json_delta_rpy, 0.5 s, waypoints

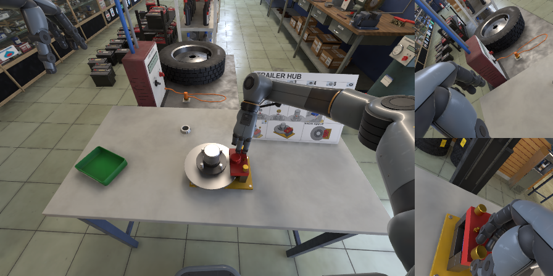R 524 -154 974, 0 0 -100, -90 43 0, 23, tips 17 27 123, 25 67 124, 6 66 125, -13 41 66. L 530 297 1316, 0 0 -100, -100 0 0, 96, tips 17 13 122, 29 -106 123, 6 -107 125, -18 -107 121. Head -2 49. Camera 129 -2 1479, 66 -2 -75, -4 -100 0

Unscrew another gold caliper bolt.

{"right": {"position": {"x": -2.7, "y": -0.6, "z": -2.5}, "rotation": {"roll": 0.4, "pitch": -0.3, "yaw": -62.4}, "thumb": {"thumb_x": 0.1, "thumb_y": -0.2, "thumb_z": 0.0}, "index": {"index_x": -0.3, "index_y": -0.6, "index_z": 0.3}, "middle": {"middle_x": 0.0, "middle_y": -0.4, "middle_z": 0.1}, "ring": {"ring_x": 0.0, "ring_y": 0.0, "ring_z": -0.7}}, "left": {"position": {"x": -0.7, "y": -0.1, "z": 0.3}, "rotation": {"roll": 0.1, "pitch": 0.0, "yaw": -0.2}}}
